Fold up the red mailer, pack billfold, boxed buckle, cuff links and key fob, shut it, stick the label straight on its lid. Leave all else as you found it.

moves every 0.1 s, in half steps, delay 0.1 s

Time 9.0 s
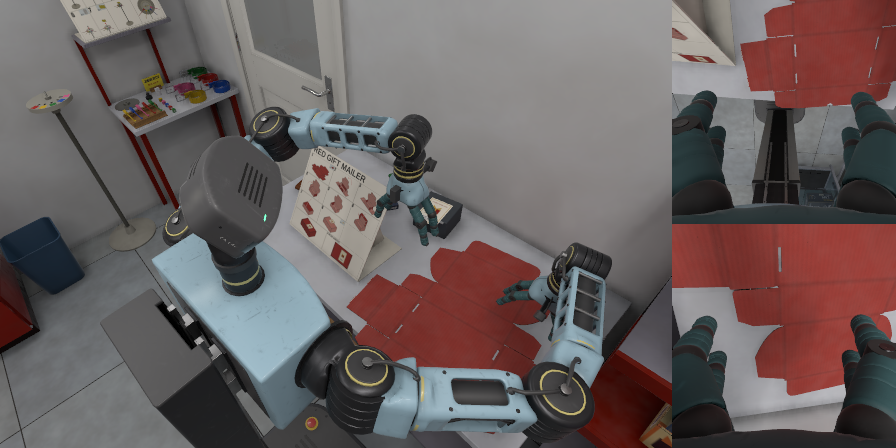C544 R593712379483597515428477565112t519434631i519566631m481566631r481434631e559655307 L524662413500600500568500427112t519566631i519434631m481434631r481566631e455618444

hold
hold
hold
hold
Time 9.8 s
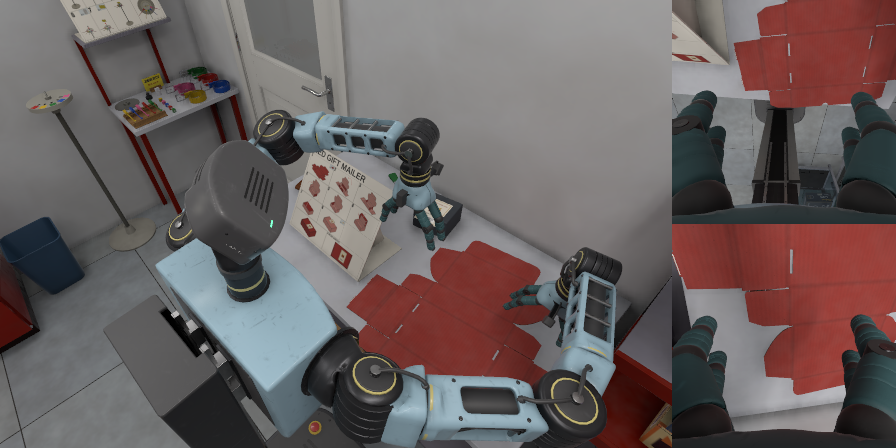C544 R594712378483597515428477565112t519434631i519566631m481566631r481434631e560655306 L525662411500600500568500427112t519566631i519434631m481434631r481566631e456618443

R499542502t500503500i500497500m500497500r500503500 L498520508498472499500t500497500i500504500m500504500r500496500
R504586500t500512500i500488500m500488500r500512500 L500542513496444498500t500488500i500512500m500512500r500488500
R508624497t500512500 L505560518495424497500t500488500i500512500m500512500r500488500
R508626497499498497500t500511500i500489500m500489500r500511500 L506566521495418497500t500489500i500511500m500511500r500489500
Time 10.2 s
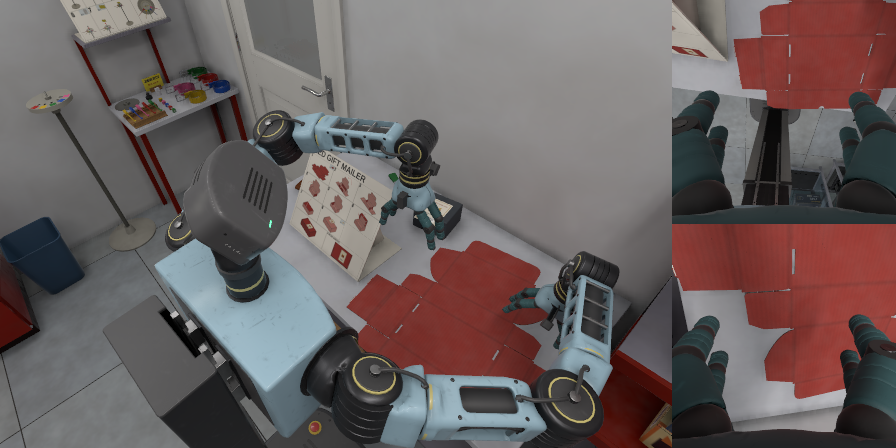C544 R594720378482597515428477565101t519442632i519559632m481559632r481441632e559659308 L525666412500600499581499441102t519558631i519441632m481441632r481559631e455620445

R504590497t500511500i500490500m500489500r500510500 L506566521495416497500t500489500i500511500m500511500r500489500
R498548499t500511497i500489499m500489499r500511499 L504566520495414497500t500489496i500511498m500511498r500489498
Rt500511491i500489494m500489494r500511494 L502564519495414497500t500489491i500511493m500511493r500489493
Rt500515484i500489488m500489487r500511488 L502564519492414498500t500484483i500513486m500513486r500487486
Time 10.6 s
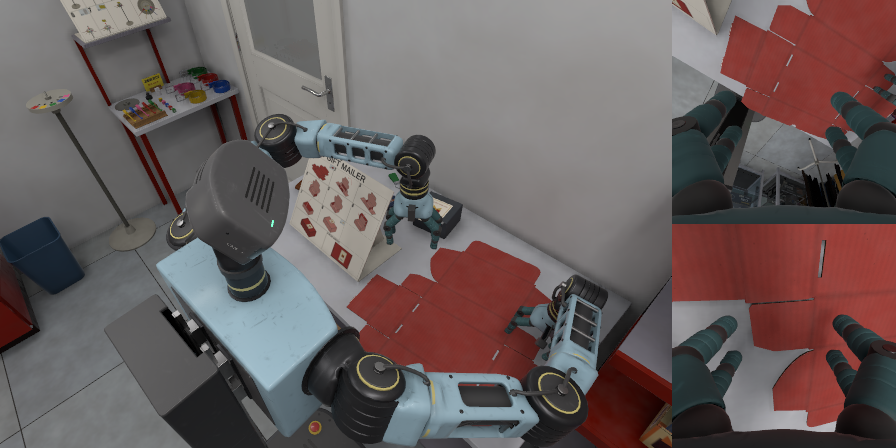C544 R596734378483597515427478565074t519456630i519547631m481546631r481453631e558663311 L527677416503600496599497486074t519544629i519454631m481454631r481546631e454624447

Rt500514484i500484483m500484483r500516483 L504564520492416498500t500485484i500516483m500516483r500484483
Rt500511488i500486485m500486485r500514485 L506566521491416500500t500488488i500513486m500513486r500487486
Rt500509492i500489488m500489489r500511488 L505566522491416500500t500492493i500510490m500510490r500490490
Rt500503497i500492493m500492493r500508493 L503566521491416500500t500498498i500507494m500507494r500493494
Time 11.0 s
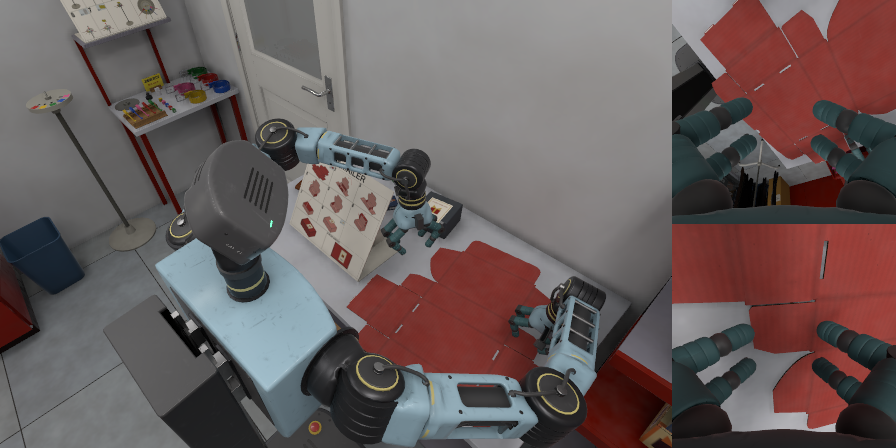C544 R595734378483598515427478565041t519472612i519529615m481529615r481471615e558663311 L528688419505600494594497535040t519527612i519471614m481471614r481529614e453628450

Rt500502498i500498497m500498497r500502497 L504566520491416500500t500498498i500502497m500502497r500498497e499520506
Rt500502499i500498498m500498498r500502498 L504564520490416502500t500498499i500502498m500502498r500498498
Rt500501499i500498499m500499499r500502499 L504564520490414502500t500499499i500502499m500502499r500498499
Rt500506497i500490495m500491495r500510495 L504564520489414504500t500494497i500510495m500510495r500490495
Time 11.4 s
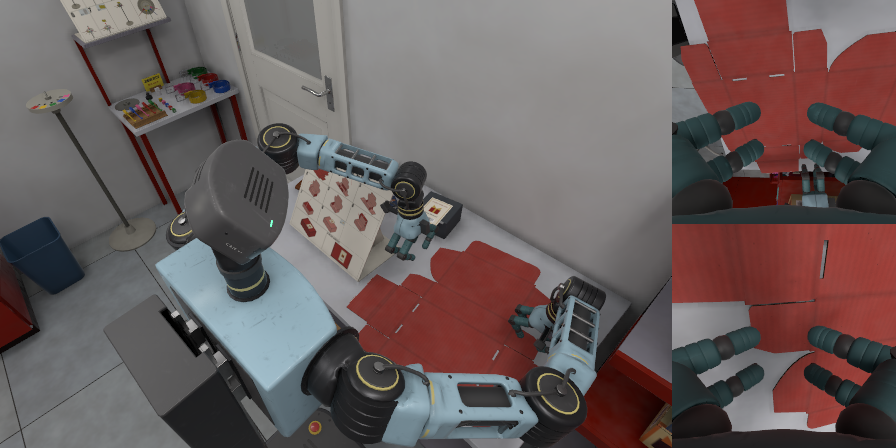C544 R595734378483598515427478565033t519476609i519525610m481525610r481475610e558663311 L529699422508599491566501575032t519524609i519475610m481475610r481525610e453632451

Rt500503498i500497498m500497498r500503498 L504564520488416503500t500498499i500503499m500503499r500497499
Rt500500501i500501500m500501500r500499500 L504566520488416503500t500501500i500499500m500499500r500501500
Rt500497502m500503502 L504566520488416503500
L504566520488416503500t500502501
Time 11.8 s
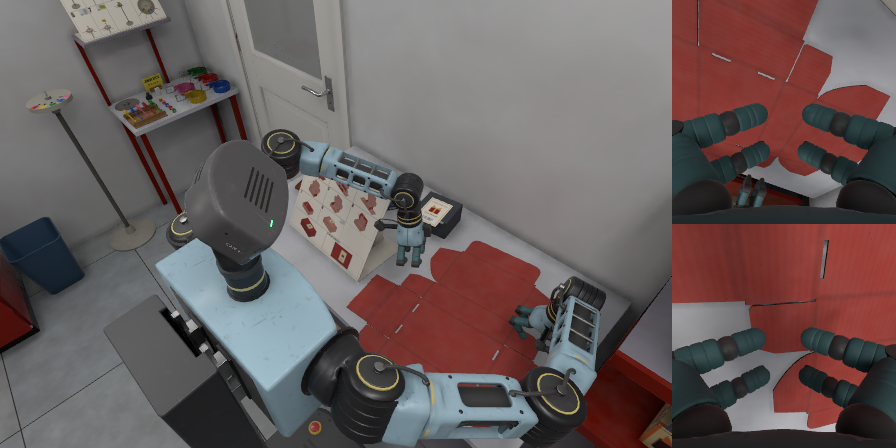C544 R595734378483598515427478565027t519479608i519521608m481522608r481479608e558663311 L531711426510599489522508597027t519522608i519479608m481479608r481521608e453637451

Ri500501501r500499501 L506564521487416505500
L506564521485416504500
L506564521484416506500
L504564520484416506500
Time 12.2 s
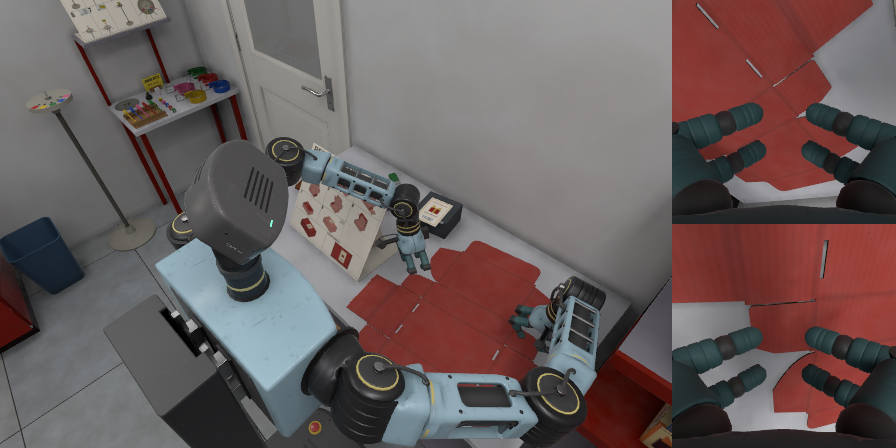C544 R595734378483598515427478565030t519477609i519523609m481523609r481477609e558663311 L532722429513598487473516595030t519523609i519477609m481477609r481523609e454643451

L504566520484418506500
L502562519486422506500
L502542514489444504500
L498522508
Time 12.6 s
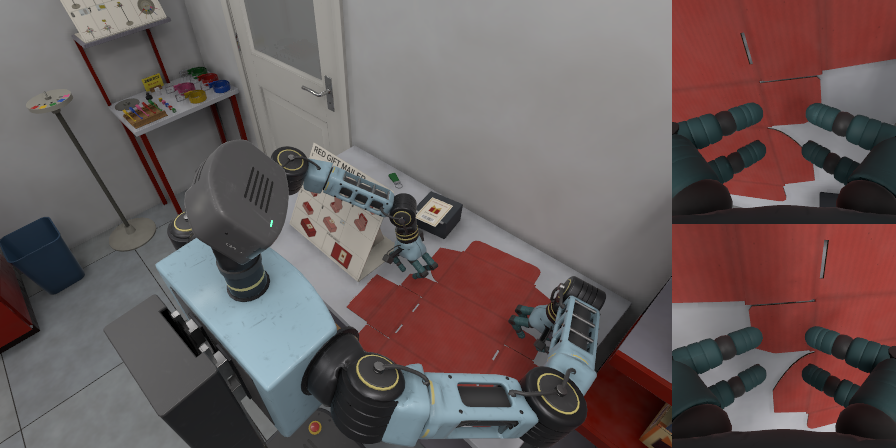C544 R595734378483598515427478565030t519477609i519523609m481523609r481477609e558663311 L533733432516598485433522571030t519523609i519477609m481477609r481523609e455648450

hold
hold
hold
hold
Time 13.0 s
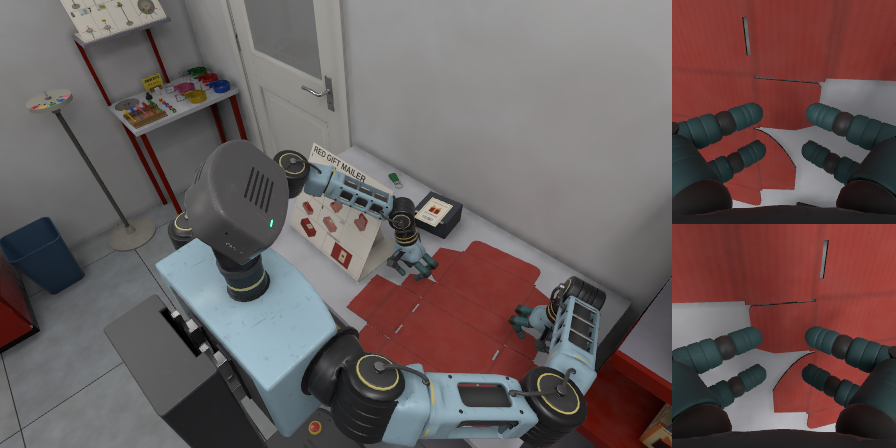C544 R595734378483598515427478565030t519477609i519523609m481523609r481477609e558663311 L533735433517597485427523565030t519523609i519477609m481477609r481523609e455649450

hold
hold
L496496500
hold
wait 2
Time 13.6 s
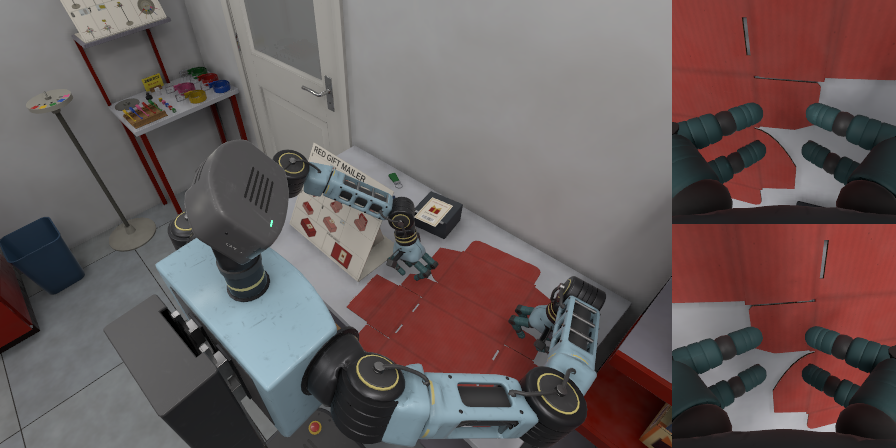C544 R595734378483598515427478565030t519477609i519523609m481523609r481477609e558663311 L533734433517597485427523565030t519523609i519477609m481477609r481523609e454649451

R504520495 L491522505
R512542490500502500500 L486544511
R515560487 L484562514502498501500
R513560486 L484562514
R507554490 L488554510
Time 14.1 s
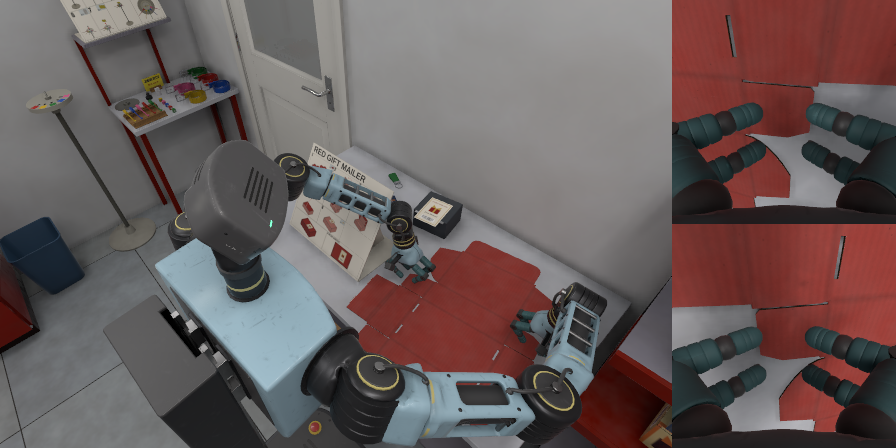C544 R598741376483597515427477565030t519477609i519523609m481523609r481477609e557667314 L532741435516597485427522565030t519523609i519477609m481477609r481523609e454653450

R503542495 L491544505
R499526497 L495526502
L496516498
Rr500498502 Lt500502502r500502502
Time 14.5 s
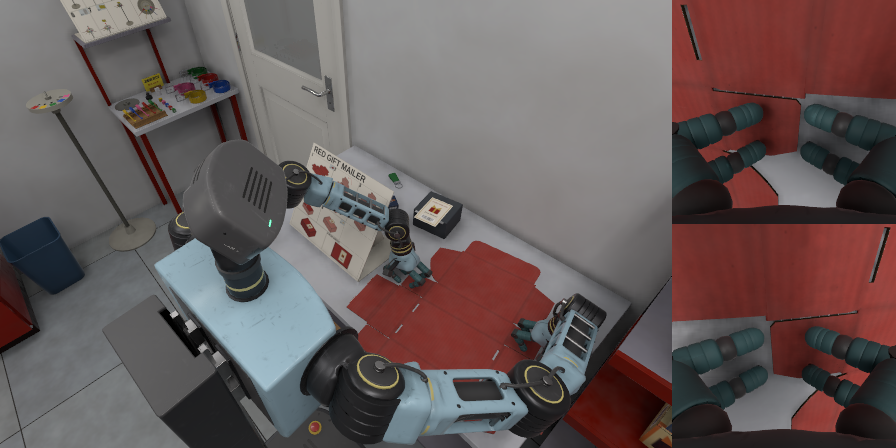C544 R599747375484598515427478565028t519479607i519523609m481523609r481479607e556668317 L531747436517598486427522565028t519521607i519477609m481477609r481521607e455656449

hold
Rt500497503r500497503 Lt500503503r500503503
Lt500504503
Rt500496503r500496503 Lr500504504
Rt500496504r500496504 L500514496t500505504e483538503
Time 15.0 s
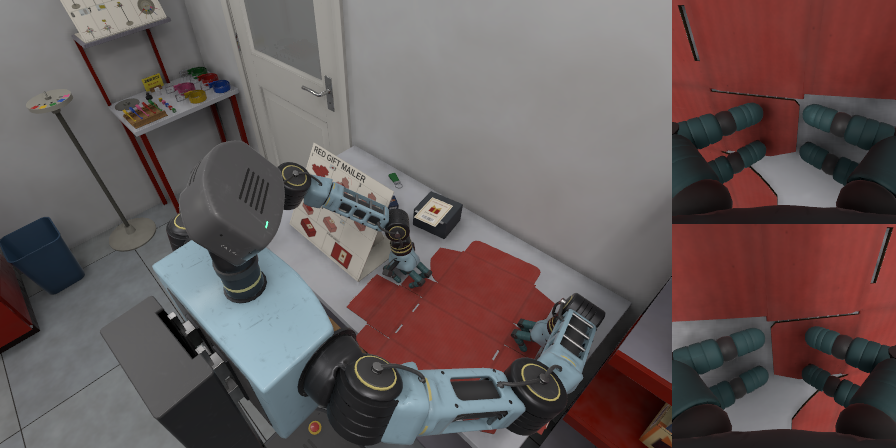C544 R599747375484598514427479565028t519479607i519523609m481523609r481479607e556668317 L531747436516598486427521565028t519521607i519477609m481477609r481521607e455657449

Rt500495504r500495504 Lr500505504e470562503
Lt500505504r500505504e462580499
Rr500494504 L499514497t500505504r500505504e464584491
Rt500495505 Lt500506505r500505505e469586482
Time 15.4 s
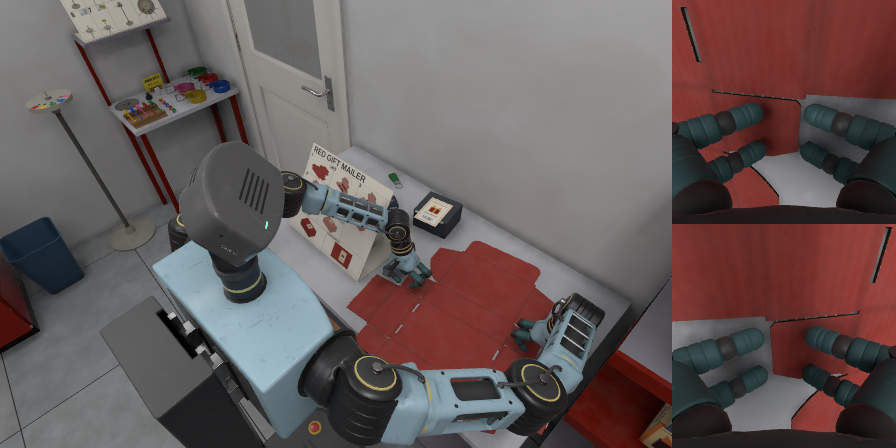C544 R599747375484598514427479565029t519478608i519523609m481523609r481478608e556668317 L531747436516598486427521565029t519522608i519477609m481477609r481522608e451666449

Rt500494505r500494505 Le470586474
Le475584465
Rr500494505 Lr500505504e478582458
Le482578449
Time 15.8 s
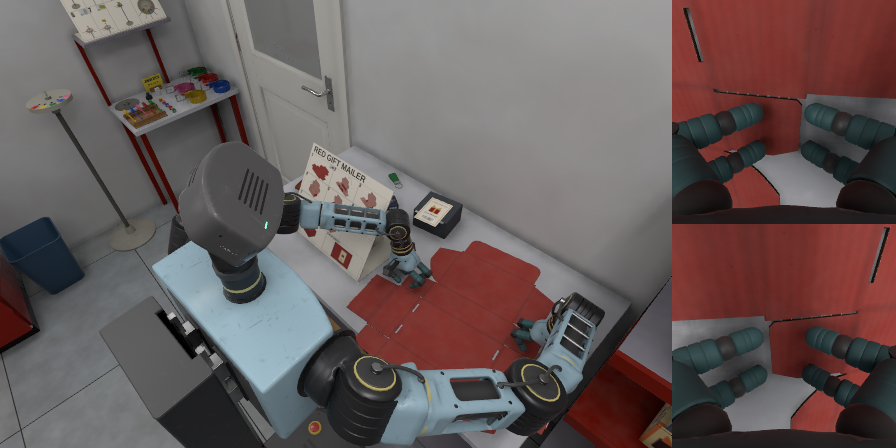C544 R599746376484598514427479565029t519478608i519523609m481523609r481478609e556668317 L531746436516598486427521565029t518522609i519477609m481477609r481522609e447679444

Rt500494505 Lt500506504e486574442
R496512500503500504500 L499514497e491560446
R490504502r500494505 L501506494e494540462
R483500507r500494504 L506500487
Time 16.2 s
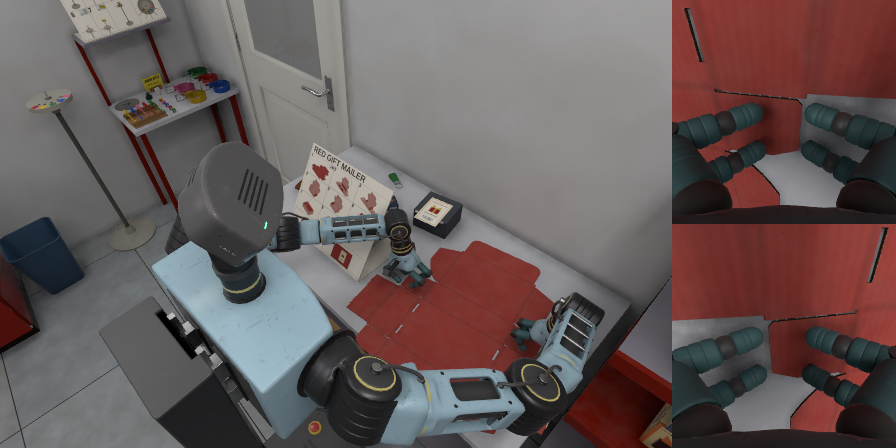C544 R598746376484598515427478565030t519477610i519523609m481523609r481477610e556668317 L531746435516598486427521565030t518523609i519477609m481477609r481523610e446688436

R476500513 L513500482r500505503
R475502515t500496502i500498499m500499499 L514502480
Rt500506497i500490495m500490495r500510495 Lt501498499i500506497m500506497r500496498
R488500505t500514492i500483489m500483489r500520488 L506500492497500496500t500490494i500514492m500514492r500485491
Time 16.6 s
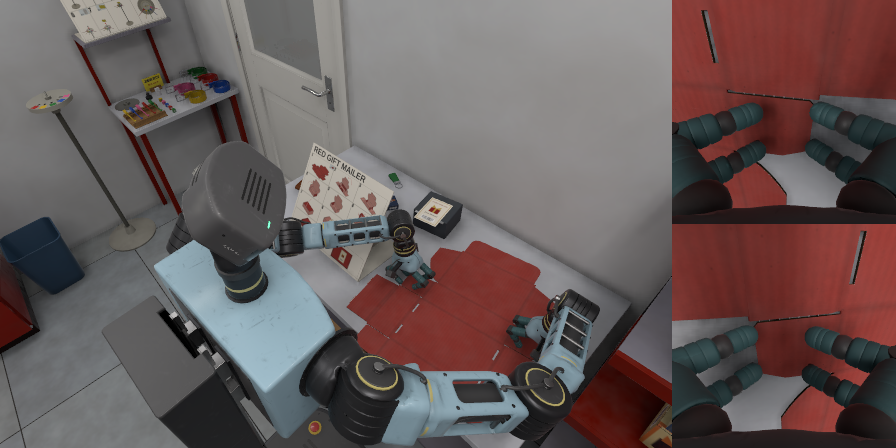C544 R596745377484598515427478565031t519473611i519521608m481521608r481473611e556668315 L533745433516598486427521565033t518527611i519478608m481478608r481527611e448689435

R491486505503500504500t500518488i500481485m500481485r500525482 L504488493t500483489i500519486m500519486r500476484
R486468511505500504500t500513492i500489492m500489492r500519487 L508468488495500493500i500515490m500515490r500478486
R476448517508498506500i500494499m500494499r500514491 L514448480494502490500t500487493i500508498m500508498r500483489
R466442528507498508500t500505498i500502504m500501504r500508496 L523438471492502489500t500494497i500499503m500499503r500490495
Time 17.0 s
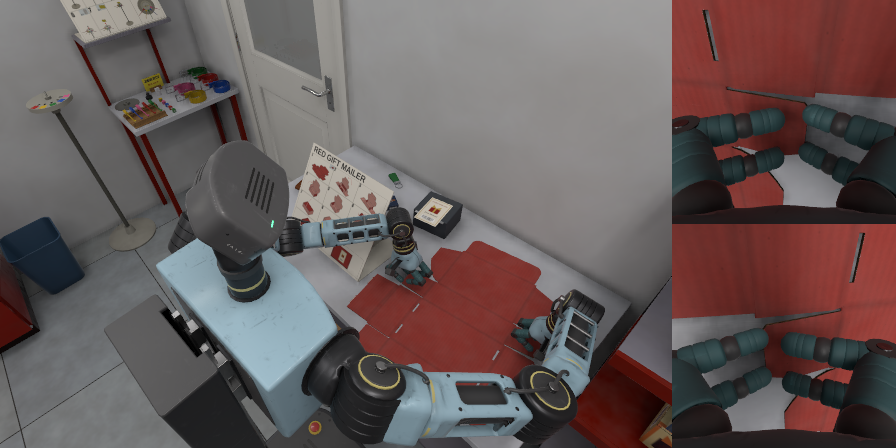C544 R597741377483597516428476566007t519481607i519505600m481505600r481482606e557666312 L532742434517597485427523564009t518520607i519495600m481495600r481519607e446689436

R459446534509498509500t500502499i500506506m500506506r500504499 L533440465492502489500t500497499i500493506m500493506r500496498
R457454539507498508500t500500501i500509507m500508507r500500502 L540448459493500492500t500502502i500483509m500483509r500507505
R453462542509500509500t500497502i500516506m500517506r500490505 L545456458493498492500t500502502i500484506m500484506r500511506
R449470546509500509500t500497502 L550468453493498492500
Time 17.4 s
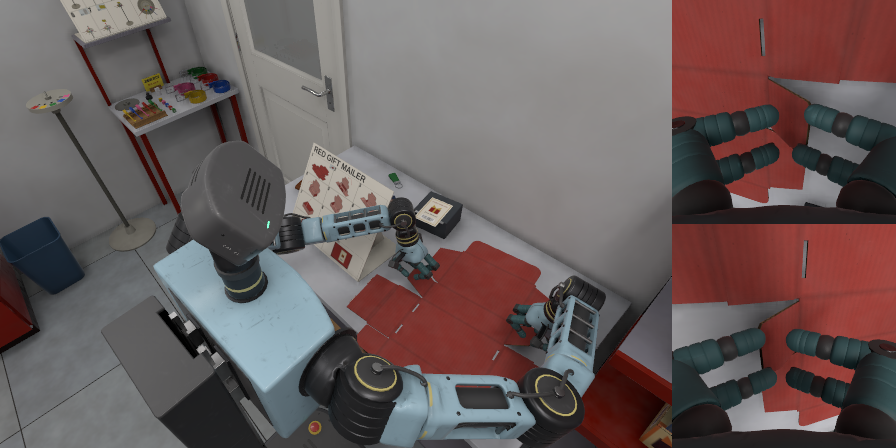C544 R591731381479596519428471564018t519479607i519513607m481513607r481483607e558663311 L537731429521596481429529564025t518523608i519483608m481483608r481519608e450686436

R445478549508500511500t500497503i500510502 L552478452492498489500t500501503
R444490551508500511500t500498503 L554490448492498489500
R444504551509500509500r500497501 L556504449492498489500
R446516547509502509500 L553518450494498490500t500502504r500504502
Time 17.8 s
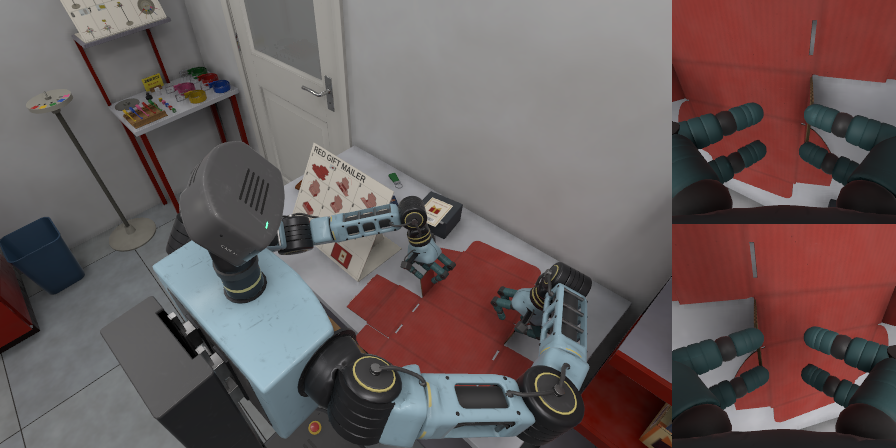C544 R582727389474594523430465562028t519479607i519523609m481523609r481480608e558664312 L546727421526594477430535562028t518521607i519477609m481477609r481520607e456683431

R450530543509502509500t500496504r500496502 L549532455492498489500
R457544539512500512500t500495504r500495502 L541546462490498488500t500505504r500505503
R465560530514500516500t500493505r500494503 L531558473486500484500t500507505r500506504
R473562523517500520500r500497502 L523560480484500479500r500502501
